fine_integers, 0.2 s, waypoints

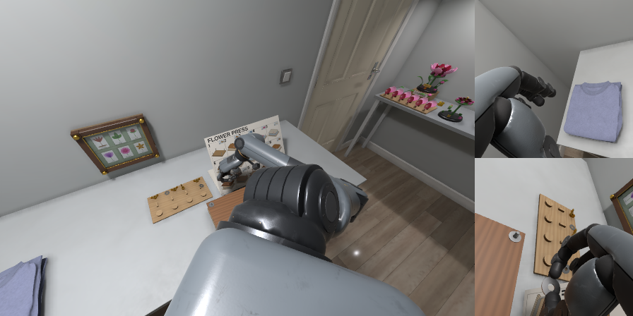R 290 -540 133, 0 -1 -100, 89 46 0, 7, tips 17 29 108, 25 60 109, 6 45 65, -13 42 58. L 497 162 578, 0 0 -100, -100 0 0, 96, tips 17 13 122, 29 -106 123, 6 -107 125, -18 -107 121. Base. Head -70 45. Camera 78 -77 772, 25 -67 -70, -94 -35 0
29034,-54018,13334,16360,26786,-99,719,1729,2861,10783,2512,5994,10915,560,4465,6542,-1342,4179,5827,49678,16167,57761,22209,-22208,-6,9600,1686,1266,12195,2906,-10599,12348,560,-10691,12459,-1799,-10701,12100,0,0,0,-12164,7776

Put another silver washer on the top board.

24589,-56013,12464,17305,26214,-149,0,1824,3214,10638,2516,5624,10756,560,4474,6544,-1321,4104,5886,49708,16169,57751,22212,-22209,2,9600,1685,1263,12196,2906,-10598,12349,560,-10690,12459,-1799,-10702,12099,-2,0,-3,-12146,7774
